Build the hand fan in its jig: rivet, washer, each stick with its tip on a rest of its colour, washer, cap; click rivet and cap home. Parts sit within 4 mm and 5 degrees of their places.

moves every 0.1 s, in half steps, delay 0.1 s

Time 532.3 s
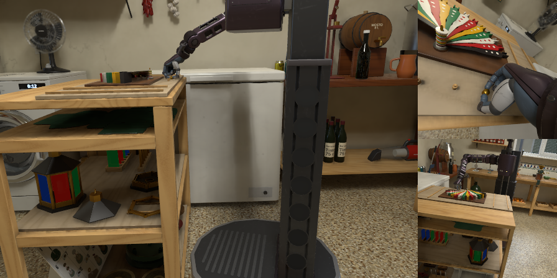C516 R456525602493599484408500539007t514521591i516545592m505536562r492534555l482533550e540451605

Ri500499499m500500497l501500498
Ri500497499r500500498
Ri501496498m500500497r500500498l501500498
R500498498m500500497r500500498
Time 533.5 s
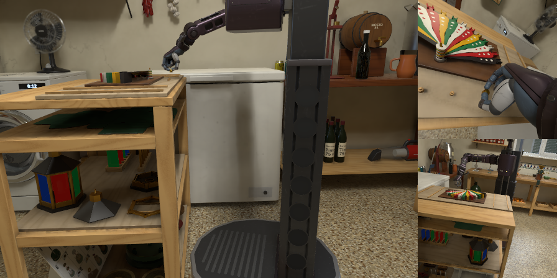C516 R456515602493599484408500539004t515525591i516546593m505537555r492535549l482534545e543448605

Rm500500499
hold
hold
R498492496r499501499l500501500
R496480494
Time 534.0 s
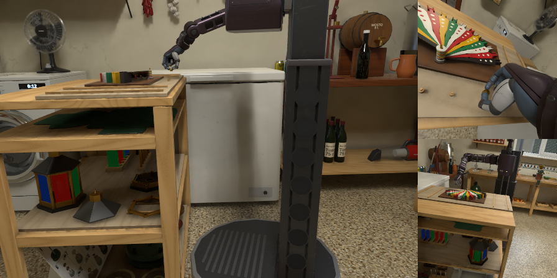C516 R456515602494599484408500539004t515525591i515546593m505537554r492535549l482534544e543448605

R489464485500494500500
R478456469500486500500
R459460446500474500500e464488504
R444472427500466500500e444490503
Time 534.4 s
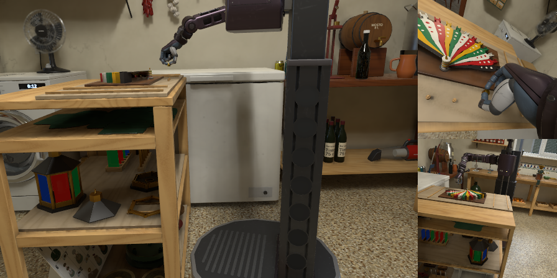C516 R452508597495599484405500532004t515525591i515546593m505537554r491536548l482535544e541447605

R433486416500460500500e426490500
R433496412500458500500
R444500425500464500500
R456504440500472500500
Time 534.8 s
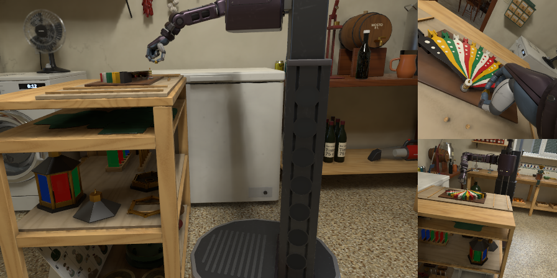C516 R440506581499599483400500506004t515525591i515546593m505537554r491536548l482535544e526446604

R476506463500484502500
R489506481500492502500
R498504494
hold
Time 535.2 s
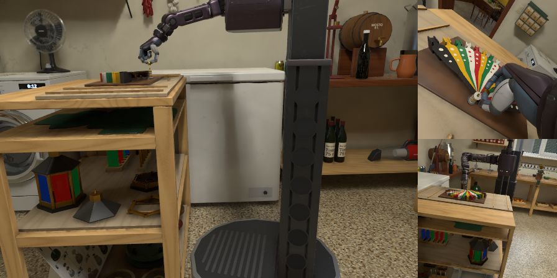C516 R436507577500599483400500498004t515525591i515546593m505537554r491536548l482535544e522447604

R500500498
hold
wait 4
R503500490510500505500
R507502482517500509500
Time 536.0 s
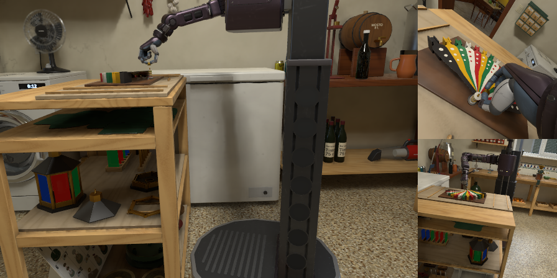C516 R437508576498599487400498498004t515525591i515546593m505537554r491536548l482535544e522447604

R507504482515500509500
R503504490
R500506498
R500508498
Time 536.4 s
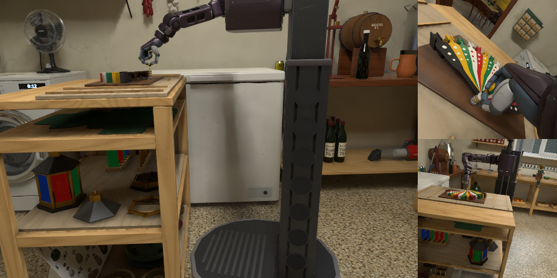C516 R437508574495599491400495498004t515525591i515546593m505537554r491536548l482535544e522447604

R500508498
R500508498
R500506498
R502506498
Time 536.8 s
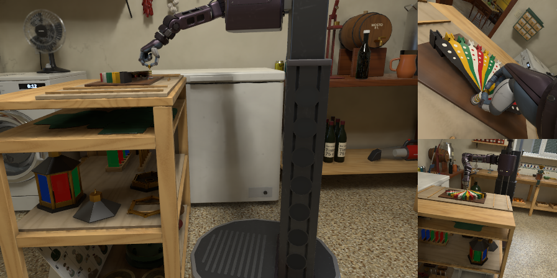C516 R437510575495599491400495498004t515525591i515546593m505537554r491536548l482535544e522448603

hold
hold
hold
Rt498503498i501494497
hold
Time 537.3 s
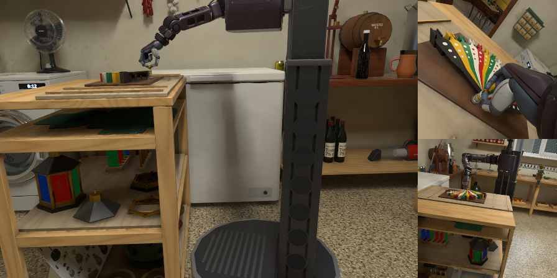C516 R437511575495599491400495498004t515525591i515546593m505537554r491536548l482535544e522448604

hold
Rt500502499i501497498
Rt501500500i500500499
Rt501497500i500502500
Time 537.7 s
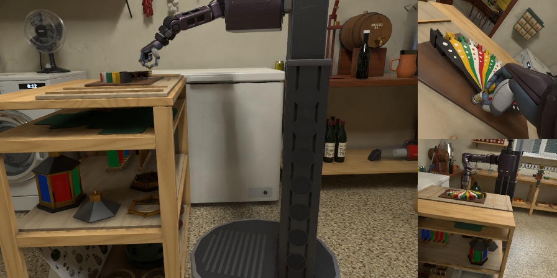C516 R437511574495599491400495498004t514525591i516546593m505537554r491536548l482535544e522448603

Rt500495500i499504500
Rt500493501i499510500m500500502r500500501l500500501
Rt500498500i499508499m500499505r500498503l500499503
Rt501502499m500500505r500499503
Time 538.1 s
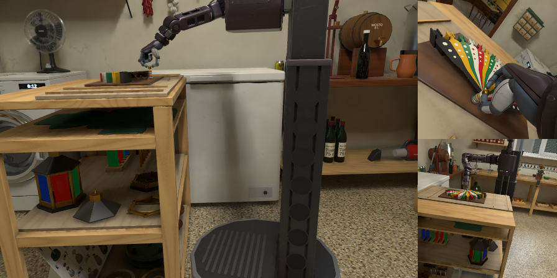C516 R437511575495599491400495498014t514519592i515554592m505537556r491535549l482535545e522448604

Rt501504499m500500505r501498503l501498503
Rr500498503l501499502
Rm500500503r500499503l501499502
R500498498t500501500i500499500
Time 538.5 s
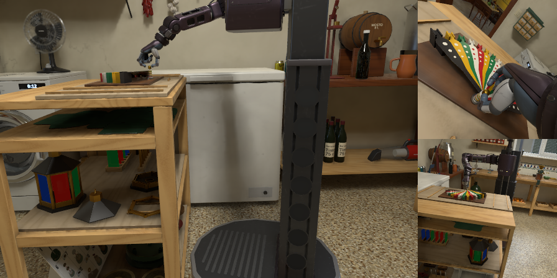C516 R437511575495599491400495498011t515523591i514556592m505537561r492533553l482533548e522448604

Rl500500502
R500494498r500500501l500500501
R500490498
R502486500
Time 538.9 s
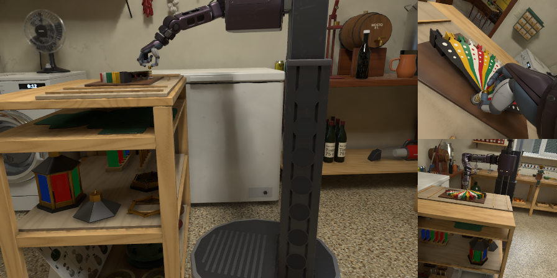C516 R437510575495599491400495498010t515524591i514555592m505537562r492533555l482533550e522448604

R504484504
R504488504
hold
hold
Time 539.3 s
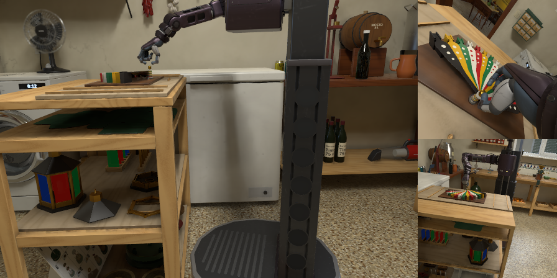C516 R437508575495599491400495498010t515524591i514555592m505537562r492533555l482533550e523447604

hold
Rt500504500i501495500
hold
Rt500504500i501495500
Ri500495500
Rt500502500i500495500
